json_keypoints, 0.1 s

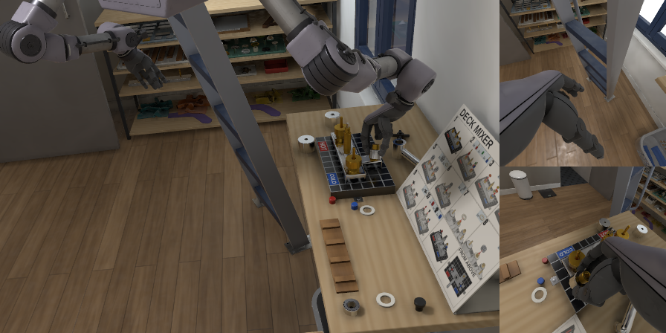R 236 -483 131, -39 -15 -91, 25 93 -26, 25, tips 14 27 124, 22 66 125, 5 66 125, -12 43 56, -28 40 50. L 158 250 219, 9 -53 -84, -70 -63 32, 96, tips 15 12 123, 26 -105 124, 5 -106 125, -16 -106 122, -40 -102 103. Base. Camera -828 -941 867, 63 54 -56, 60 -80 -10
{"right": {"points": [282.4, -464.7, 240.1, 230.3, -503.8, 136.9, 241.6, -462.1, 125.1], "thumb": [14.1, 26.5, 123.8], "index": [22.2, 66.1, 125.4], "middle": [5.0, 66.4, 124.8], "ring": [-11.8, 42.8, 55.7], "little": [-27.7, 40.1, 50.4]}, "left": {"points": [147.5, 314.0, 319.8, 117.6, 213.4, 237.7, 199.1, 286.8, 200.0], "thumb": [15.0, 12.0, 123.1], "index": [25.9, -105.4, 124.4], "middle": [5.0, -106.2, 125.3], "ring": [-16.1, -106.3, 121.7], "little": [-39.7, -102.0, 103.2]}, "base": [0.0, 0.0, 0.000]}

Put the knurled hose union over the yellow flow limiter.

{"right": {"points": [289.9, -456.4, 250.8, 267.1, -483.3, 135.1, 267.1, -453.5, 132.0], "thumb": [17.7, 52.9, 114.8], "index": [21.2, 51.5, 121.1], "middle": [5.0, 54.4, 120.4], "ring": [-11.7, 42.9, 55.7], "little": [-27.5, 40.2, 50.3]}, "left": {"points": [147.4, 314.0, 319.8, 117.5, 213.4, 237.7, 199.0, 286.7, 200.0]}, "base": [0.1, -0.2, 0.000]}
